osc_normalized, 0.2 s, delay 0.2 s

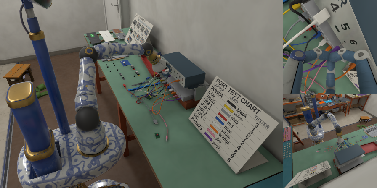R 602 289 976, 54 2 -84, 39 -89 23, 0, tips 0 -7 134, 5 4 131, -7 6 134. Base. Camera 28 -838 1722, 27 77 -57, 94 -35 -3

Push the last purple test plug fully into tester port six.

[0.020, -0.010, -0.011, 0.000, 0.000, 0.000, 0.88, 0.000, 0.000, 0.000, 0.000, 0.000, 0.000, 0.000, 0.000, 0.000, 0.000, 0.000, 0.000]
